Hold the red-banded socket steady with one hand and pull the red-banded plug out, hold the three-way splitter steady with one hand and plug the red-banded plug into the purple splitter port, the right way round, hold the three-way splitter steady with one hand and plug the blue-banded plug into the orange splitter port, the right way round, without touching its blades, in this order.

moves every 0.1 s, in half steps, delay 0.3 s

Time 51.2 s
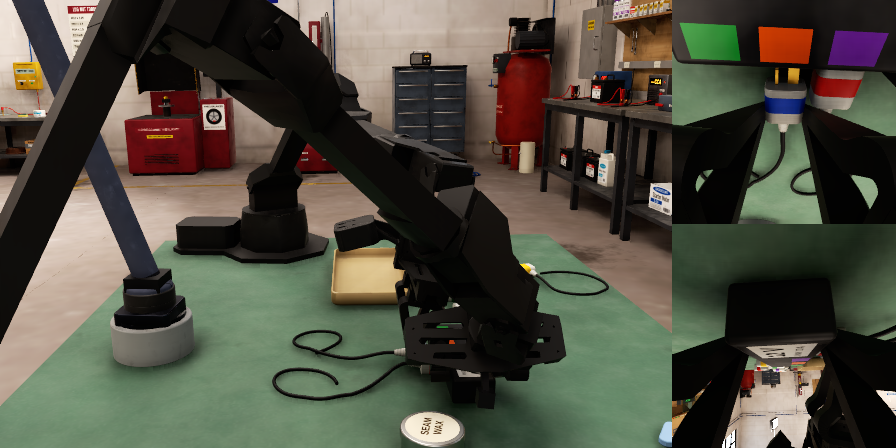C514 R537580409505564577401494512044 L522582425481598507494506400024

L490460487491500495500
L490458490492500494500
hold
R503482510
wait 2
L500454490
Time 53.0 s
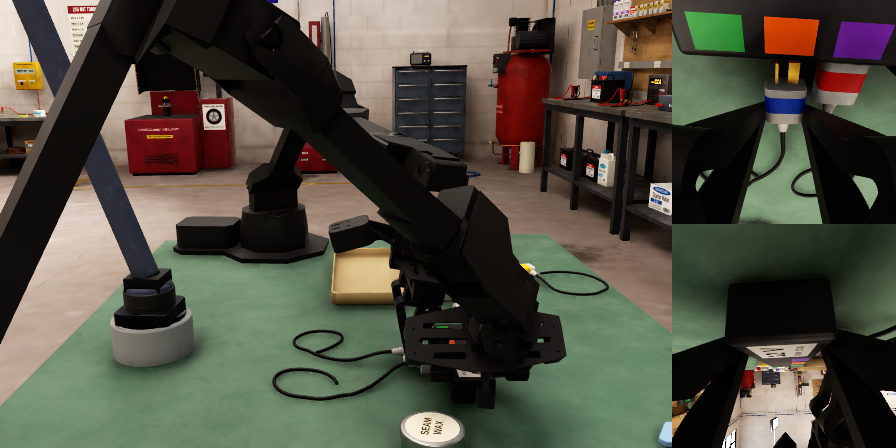C514 R537580409505564577401494511044 L521582426483598508495507400024

L522454495486500499500
L530452498487496497500
L531452499
hold
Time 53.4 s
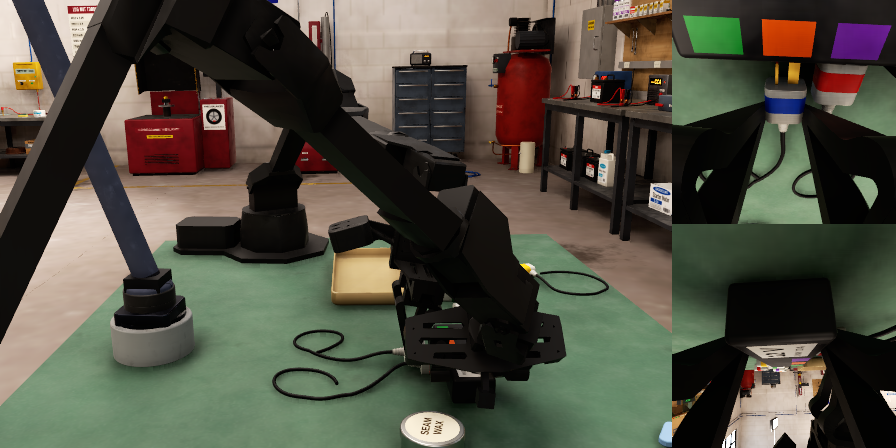C514 R537580409505564577401494511044 L521582426484598507493506400024

hold
L515454497490496497500
L507454495
L505454494490498497500
L506454492
L516454492
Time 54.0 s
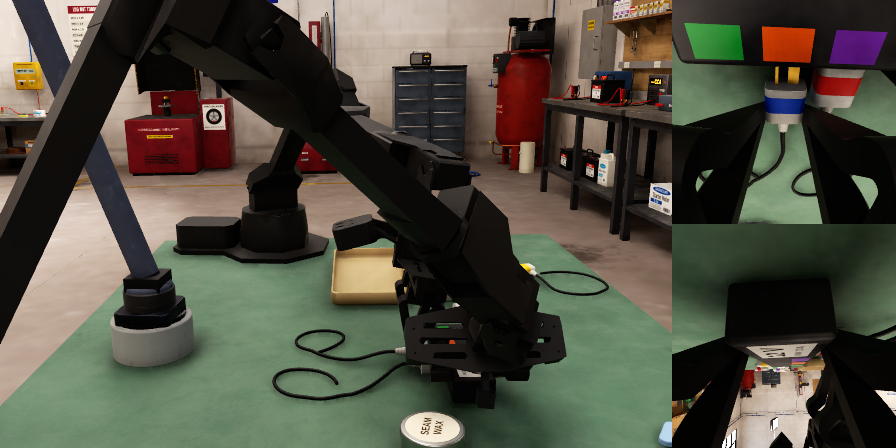C514 R537580409505564577401494512044 L522582426482598505494504400024

L522454495488498496500
hold
L523456493
L522454495489498494500
hold
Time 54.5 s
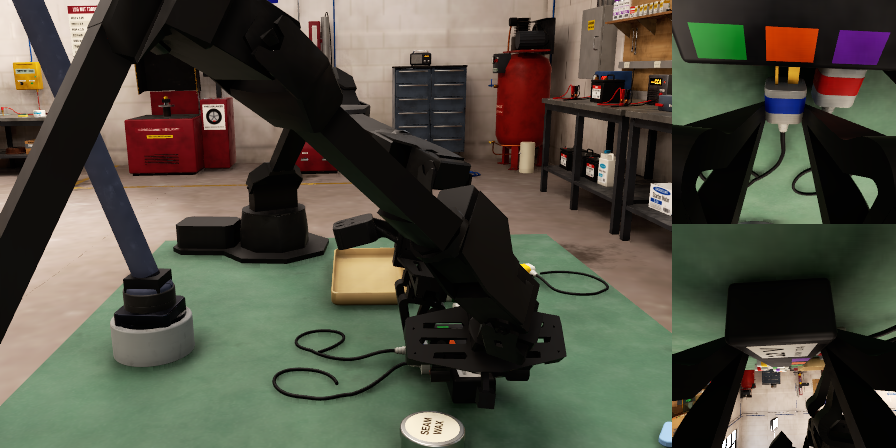C514 R537580409505564577401494512044 L522582426482598505494504400024

L519454495
L503454492
L487456490491500495500
L483464489494500498500
L486472486500500500500
L488476486501500498500
hold
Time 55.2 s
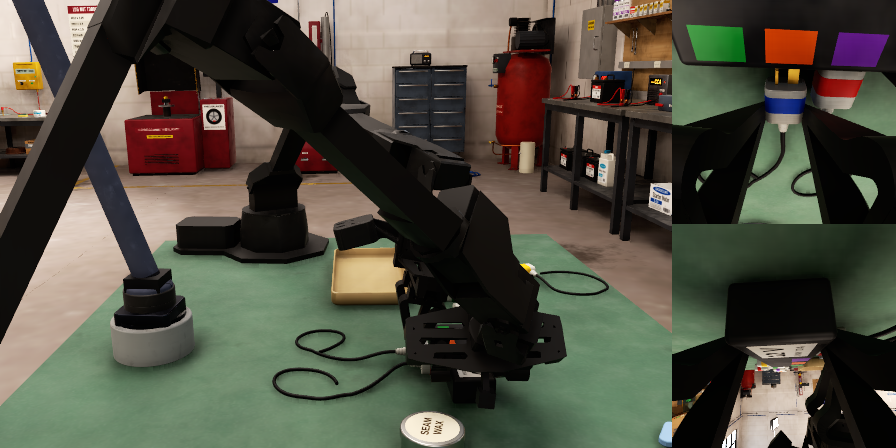C514 R537580409505564577401494512044 L522582426482598504494503400024

L497484490
hold
hold
L500480490
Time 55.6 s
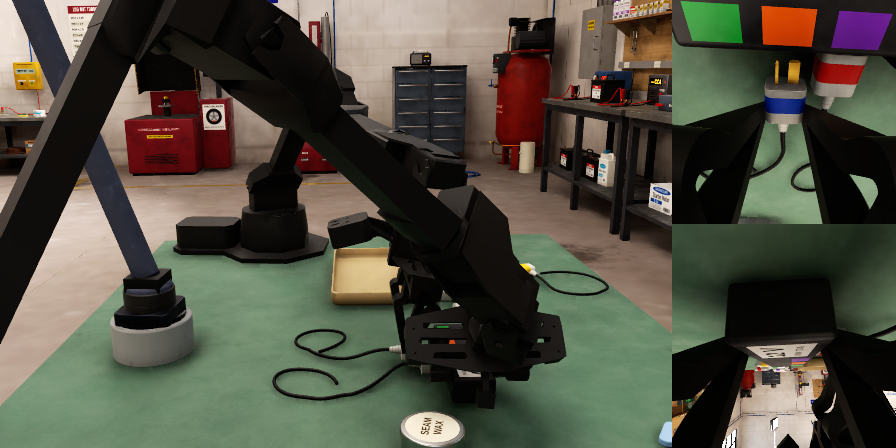C514 R537580409505564577401494512044 L520582426482598507494506400024

L502484491497500498500
L503484490498500496500
L505484491
L505482491
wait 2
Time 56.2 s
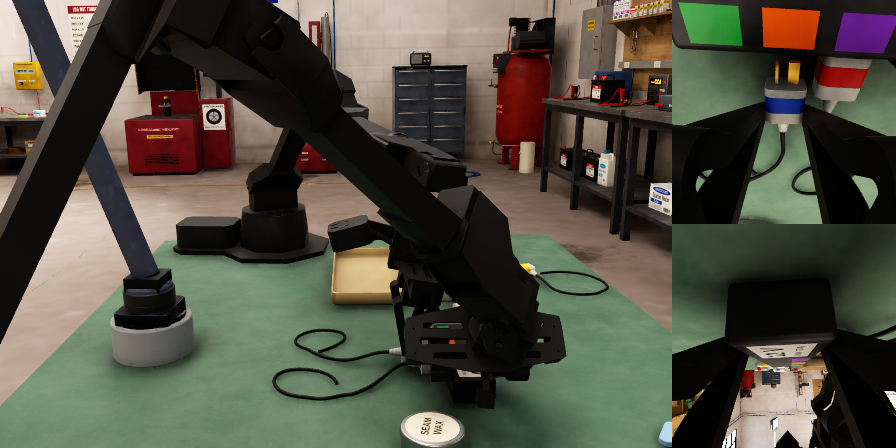C514 R537580409505564577401494512044 L521582426482598508495507400024

L509480492
L515478494495498496500
L517478495
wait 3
L513480493492496497500
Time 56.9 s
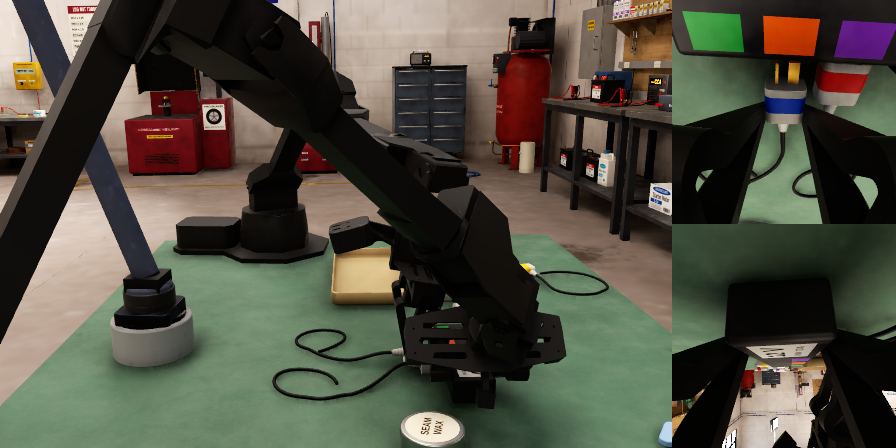C514 R537580409505564577401494512044 L522582426483598509495508400024

L516480492
L521480493
L522478497494496498500
L526478500494494498500
L530478501
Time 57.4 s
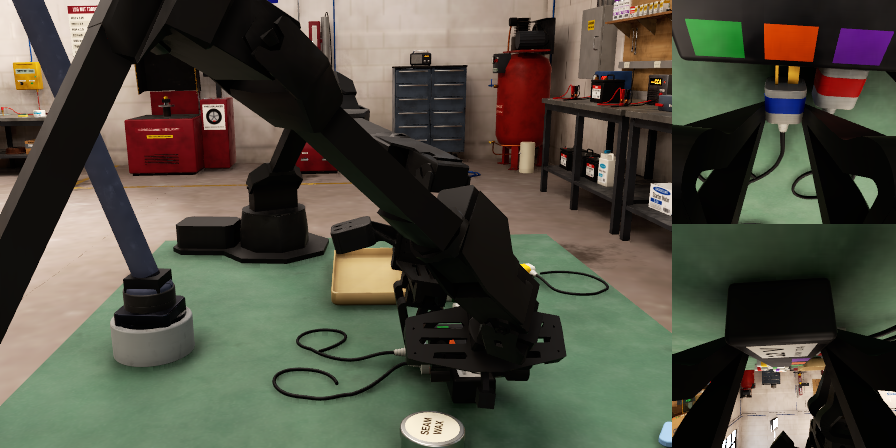C514 R537580409505564577401494512044 L522582426484598508495507400024

L532478502
L534478502494494495500
hold
hold
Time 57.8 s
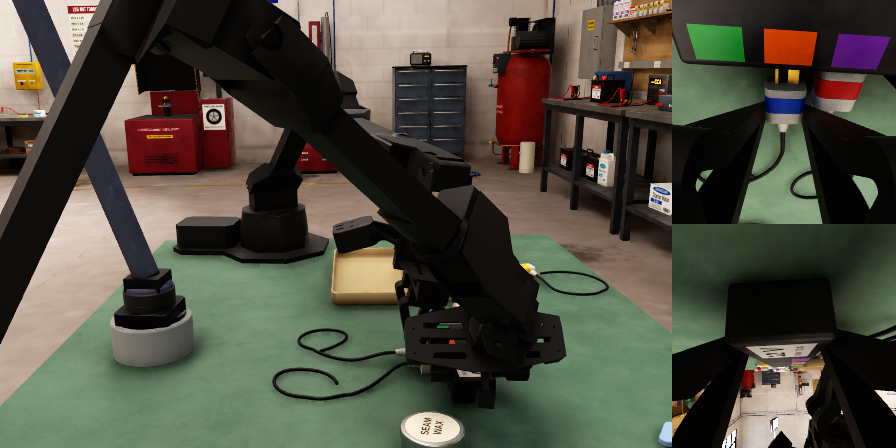C514 R537580409505564577401494512044 L522582426483598507495507400024

L530478504
L530478504495494496500
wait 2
R492502504500492497500 L549478506494494498500
R483520502496488499500 L570478512493494499500
R473522505494482501500 L598476521492492497500
R466524511494478501500 L619476533491488493500
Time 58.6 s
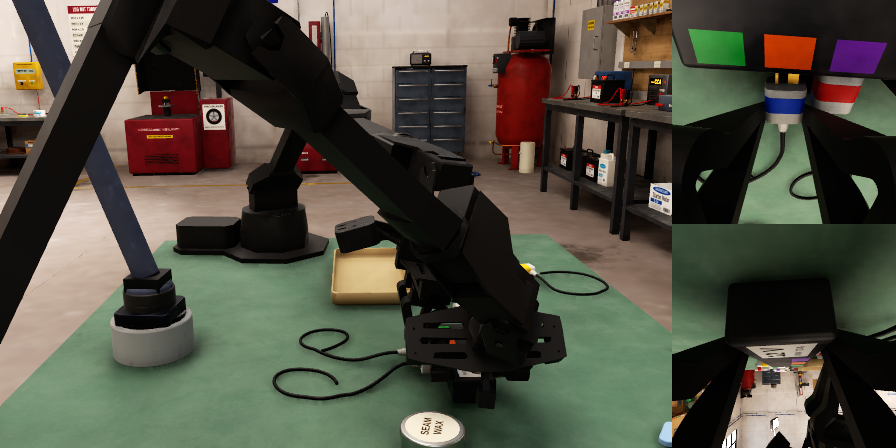C514 R537580409505564577401494512044 L523582426483598507496506400024

R459524513496476502500 L630476541493490489500
R452524518496476502500 L638474548493492489500
L638466548494476488500
R444524522 L631456544491462485500
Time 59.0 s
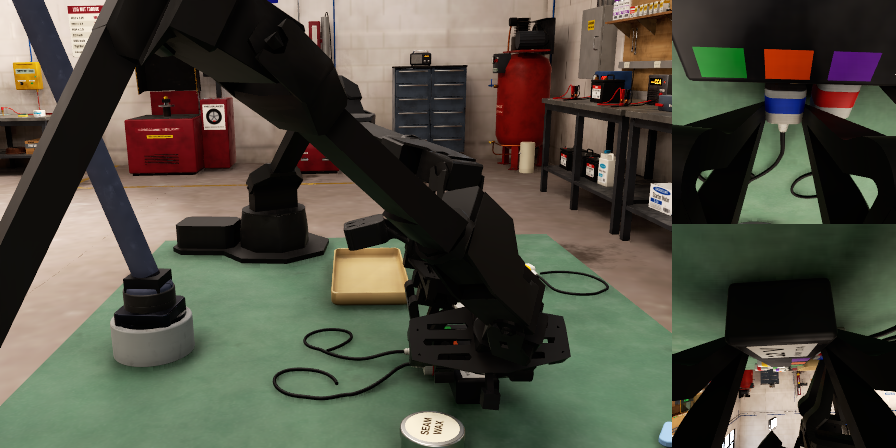C514 R538580409504563577401494510044 L525582425481598506493505400024

L622464545493472487500
L617474549496490489500
L618466550494492488500
L618456547493480487500
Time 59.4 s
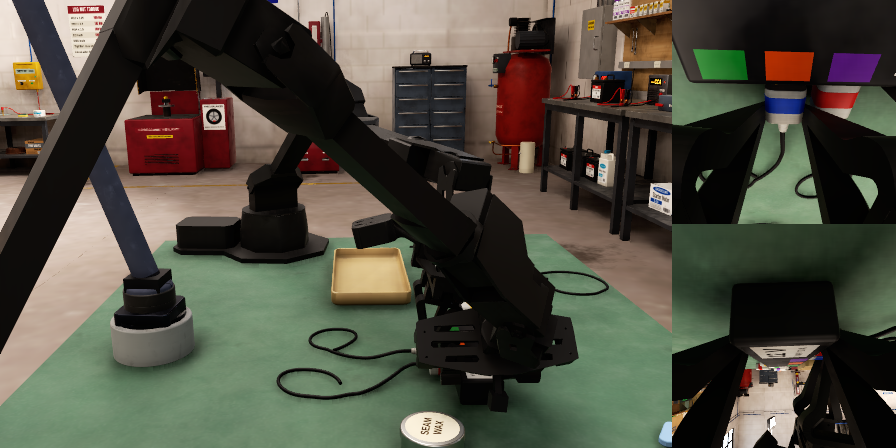C514 R539580408504563578401494510045 L527582425481598505493504400024

L618456547493472487500
hold
hold
R438512530496476502500 L619456543494464485500
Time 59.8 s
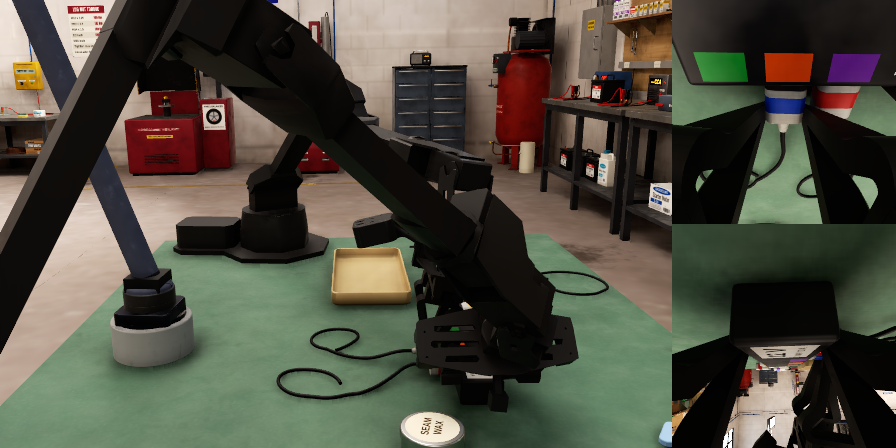C514 R539580408504563578401494510045 L527582425481598506488504401024

R434504535497474500500 L619456543494460485500
R433500536 L618466544496474486500
L617474549497496488500
L616476550497500488500
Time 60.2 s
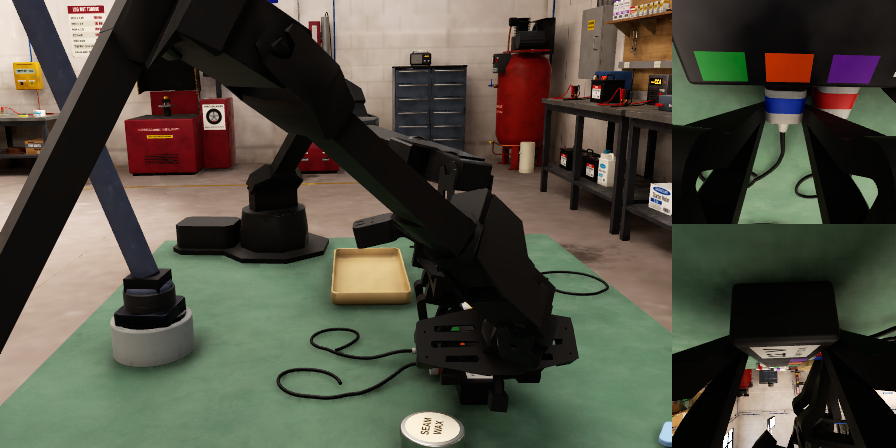C514 R539580408504563578401494510045 L527582425481598505492504400024

L617476549497492488500
L619468546496468486500
L621458544493452487500
L622456543493450487500
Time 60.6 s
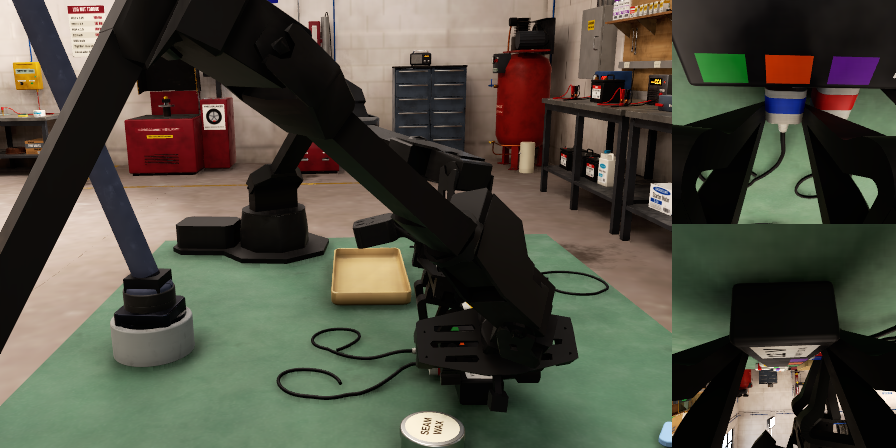C514 R539580408504563577401494509045 L527582425481598506487504401024

L621456544493460487500
L618466547494482488500
L615474548496498489500
L615466548494494488500
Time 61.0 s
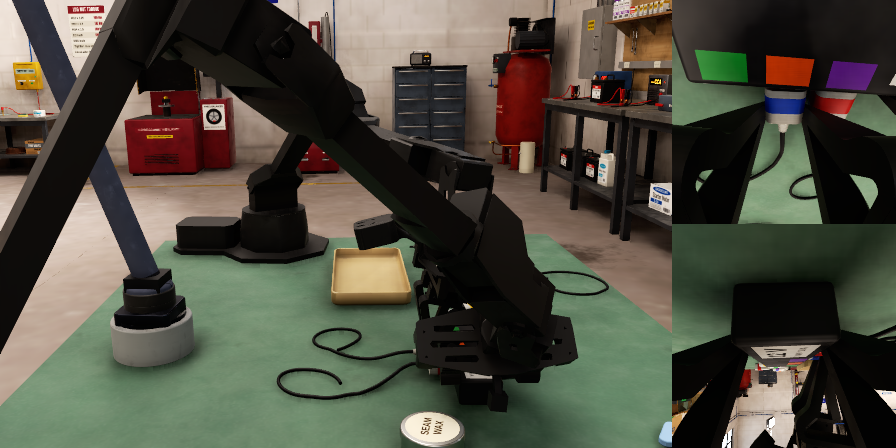C514 R539580408504563577401494509045 L527582425481598505495504400024

L615458545493480487500
L615456545
hold
L615456545493474487500
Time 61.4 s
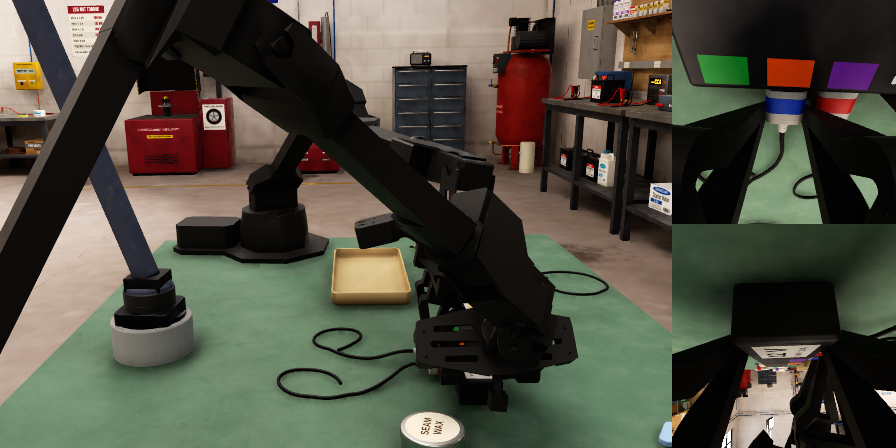C514 R539580408503563577401494509045 L528582425480598506490504401024

hold
hold
R433502539 L615454542494470485500
R431502540497474500500 L613456541494468485500
R429502541 L613466544496480486500
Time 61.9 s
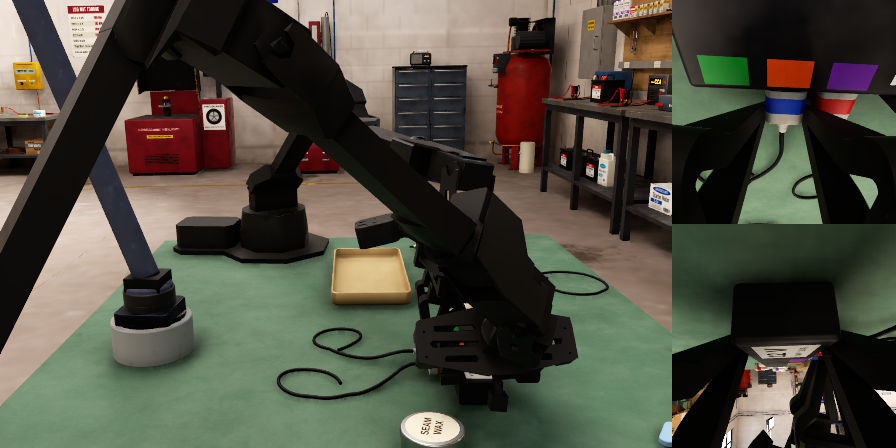C514 R539580408503563577401494509045 L528582425481598505492504400024

L610476548497500488500
L611478549497504490500
L610476548497494488500
L612466545494470488500
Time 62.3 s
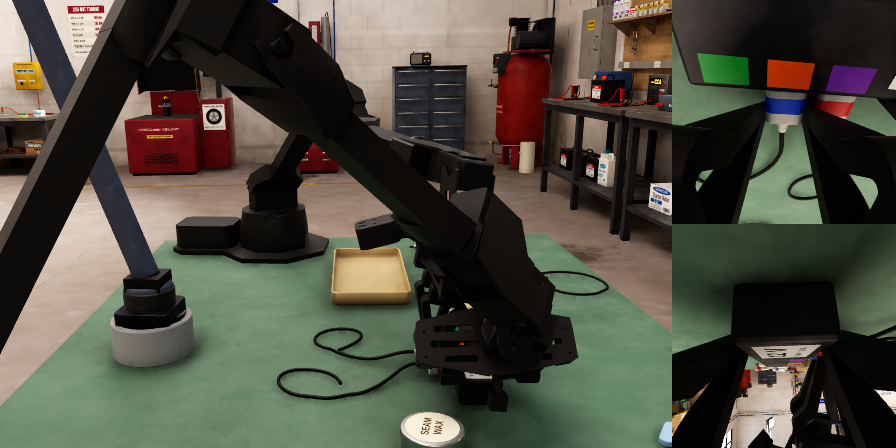C514 R539580408503563577401494509045 L528582425481598505494504400024

L613460544494452488500
L616458543494450488500
L615456545493462487500
L612466548494482488500
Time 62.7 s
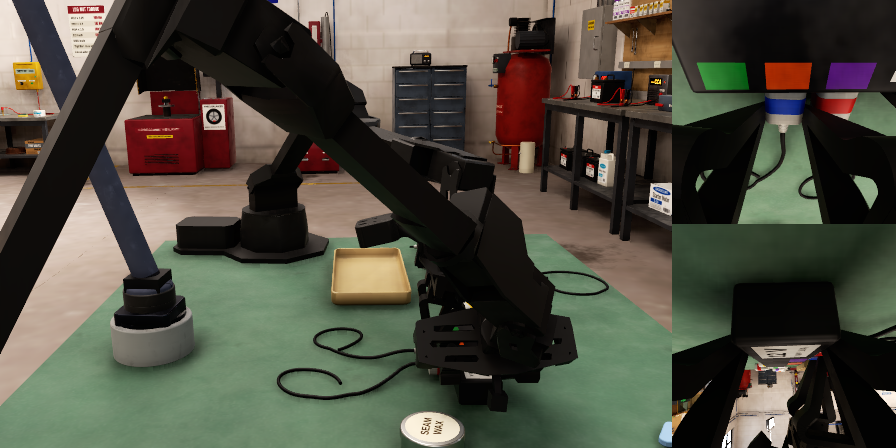C514 R539580408503563577401494509045 L528582425481598506487503401024

L608474550496498489500
L610466548496494489500
L611458547494482488500
L612456545496474486500
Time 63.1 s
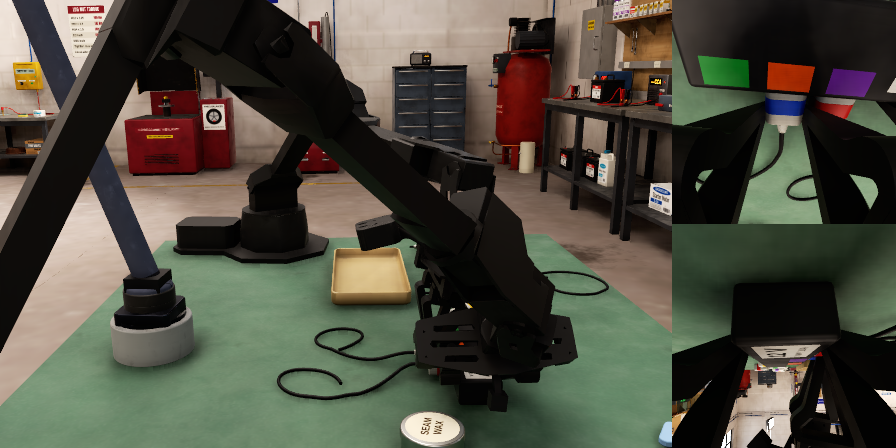C514 R539580408503563577401494509045 L528582425481598505495504400024

hold
L612454545
hold
R436500536498476499500 L603454540
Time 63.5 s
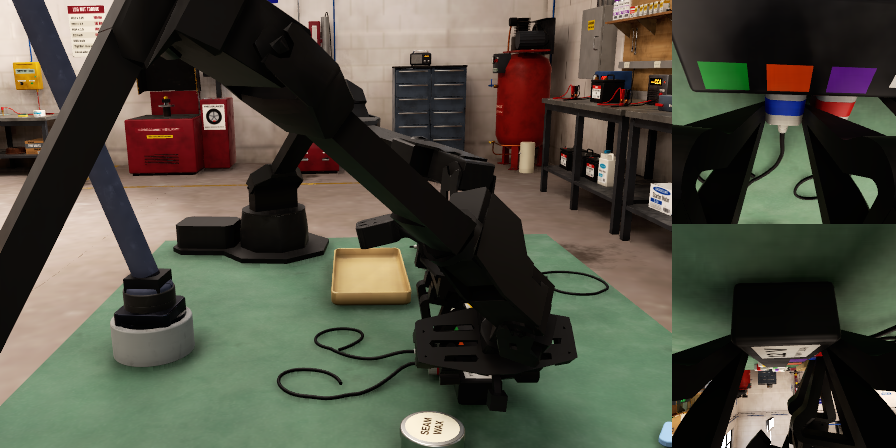C514 R539580408503563577401494509045 L528582425481598505491503400024

R457494525498490499500 L560454521496484489500
R479488514501504498500 L515454504497490490500
R484478513502506497500 L504454498
R489472514 L504454495496492492510
R493470515505500497500 L506454492492494494504
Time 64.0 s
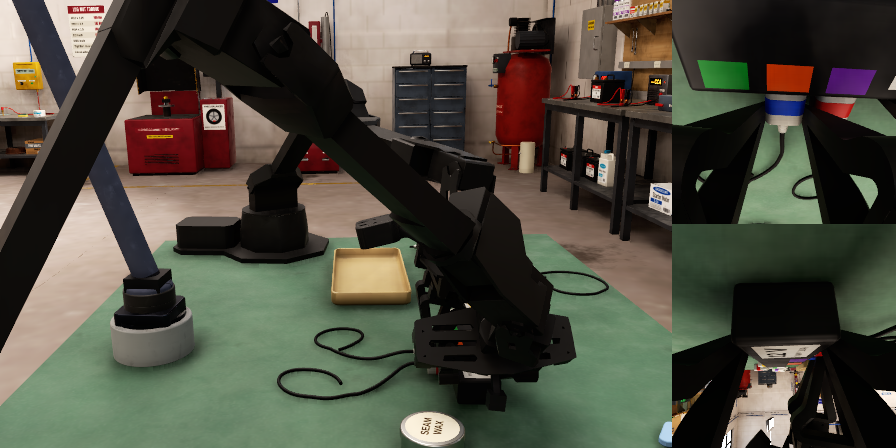C514 R538580408504564577401494510045 L528582425481598506493504400024

L509454492491498495472
L507454491
hold
hold
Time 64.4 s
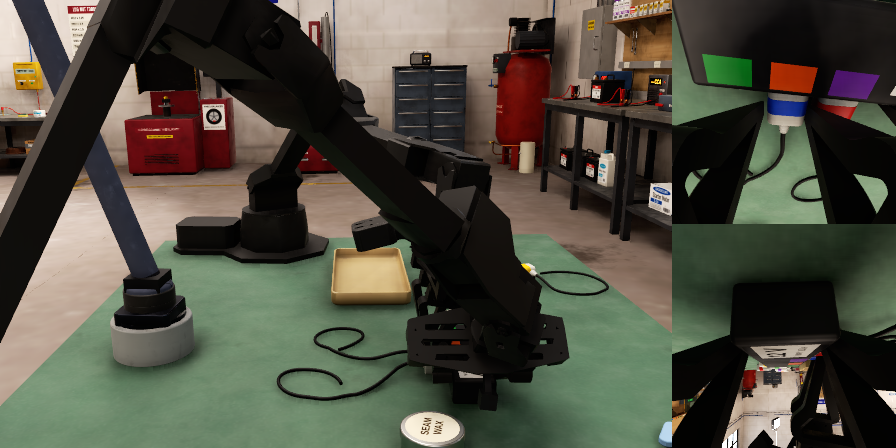C514 R538580408506564577401494512045 L527582426482598507495506400025

hold
hold
R496470515504498495513
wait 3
R502470507
